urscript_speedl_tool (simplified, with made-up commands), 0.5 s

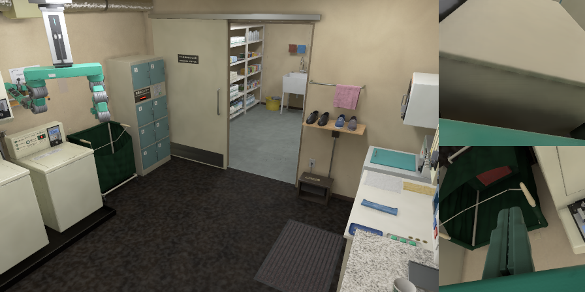R -1269 1026 3016, -27 93 26, -69 0 -72, 0. L -1904 718 3126, 48 19 86, 87 0 -49, 92. Base. Camera 1359, 0 40 91, 100 0 0

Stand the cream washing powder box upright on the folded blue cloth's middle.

right: speedl(in_tool([0.000, 0.000, 0.000, 0.00, 0.00, 0.00]), a=5)
right: rq_move(255)
left: speedl(in_tool([0.090, 0.080, -0.029, 0.00, 0.01, 0.00]), a=5)
left: rq_move(40)
set_base([0.000, 0.000, 0.000])
